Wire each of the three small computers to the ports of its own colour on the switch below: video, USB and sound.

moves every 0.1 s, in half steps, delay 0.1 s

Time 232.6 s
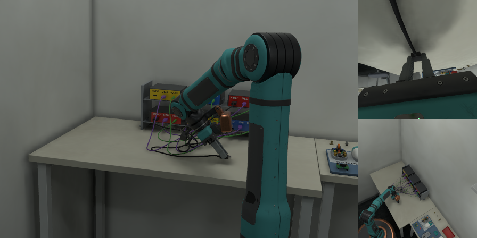C515 R547635645564576492512500599018

R406394531500436500500
R386402537500428500500
R376406542500424500500
R371410550502422502500
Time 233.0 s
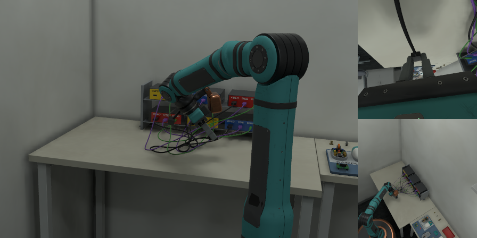C515 R535619649564576511482501598018

R368416560501422502500
R368428576501426503500
R369440594502430501500
R374454611502434501500
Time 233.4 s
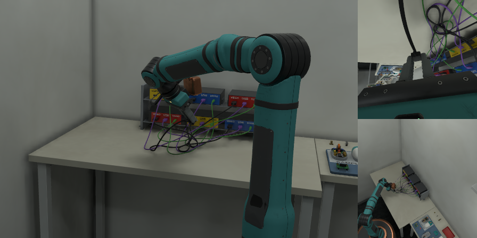C515 R514606658554577535445501583018

R376462621502438501500
R379468625501440501500
R381472628501442502500
R384474629501444502500
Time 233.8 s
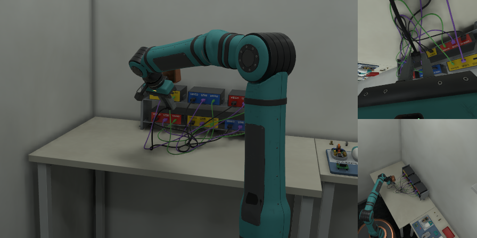C515 R495599676539577551420501560018

R394476631503448501500
R415484634503454501500
R440492634503462503500
R470502631501474504500
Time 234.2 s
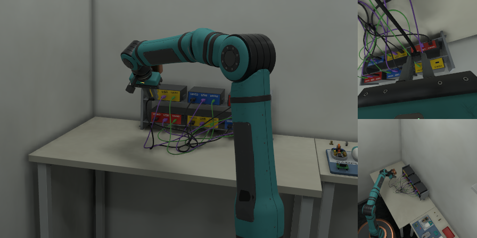C515 R478596696523577559406501535018

R496510625501484502500
R514516619502490501500
R524522609
R524526589
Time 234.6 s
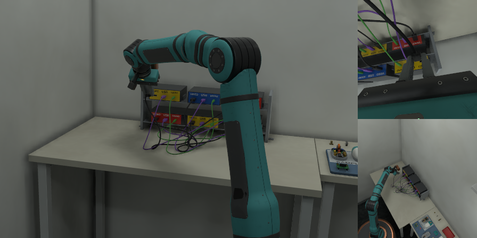C515 R474597716515577562403500524018

R519526565
R511518539
R506508519500500500500
hold
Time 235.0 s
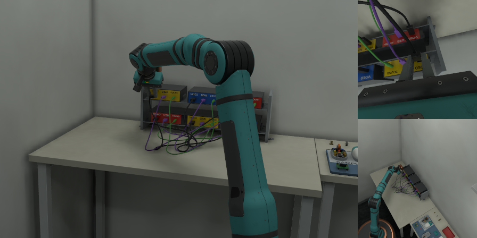C515 R477601728514577563403500522018

hold
hold
hold
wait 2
R501496496
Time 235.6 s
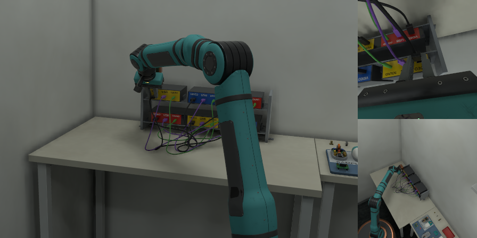C515 R477602729515577562403500522018

hold
hold
R502496502498500500500
R503496505497498503500
R504496509
